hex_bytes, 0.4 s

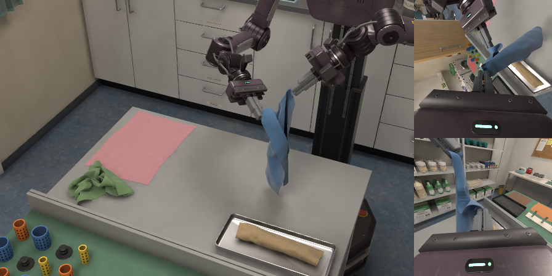R 140 909 1255, 37 29 -88, -88 -20 -43, 1. L 232 805 1227, -77 62 -16, 63 77 -10, 2. Base. Camera 2069, -1 62 78, 100 1 0

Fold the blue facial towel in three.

8AF8147F678D67A61DFDC7848927B57F168C685FFF800800800
